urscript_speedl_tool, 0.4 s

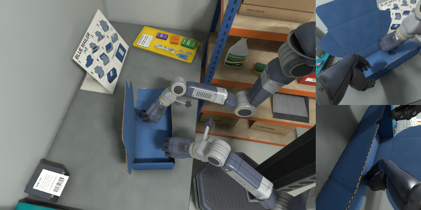R -37 930 505, -51 80 32, -34 16 -93, 0, tips 10 38 124, 20 50 125, 5 50 124, -13 49 121, -26 48 109. L 81 859 337, -6 93 35, 99 11 -12, 38, tips 15 -20 124, 21 -73 125, 4 -72 126, -12 -74 122, -27 -76 109. Base. Camera 1760, 1 85 52, 100 -1 0

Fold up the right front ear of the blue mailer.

speedl(in_tool([0.000, 0.000, 0.000, 0.00, 0.00, 0.00]), a=5) # right
rq_move(255) # right
set_thumb([0.000, 0.000, 0.000]) # right
set_index([0.000, 0.000, 0.000]) # right
set_middle([0.000, 0.000, 0.000]) # right
set_ring([0.000, 0.000, 0.000]) # right
set_little([0.000, 0.000, 0.000]) # right
speedl(in_tool([-0.025, 0.003, 0.070, 0.00, 0.00, 0.00]), a=5) # left
rq_move(195) # left
set_thumb([0.000, -0.006, -0.001]) # left
set_index([0.000, 0.003, 0.000]) # left
set_middle([0.000, 0.001, -0.001]) # left
set_ring([0.000, 0.008, 0.000]) # left
set_little([0.000, 0.009, 0.000]) # left
set_base([0.000, 0.000, 0.000])
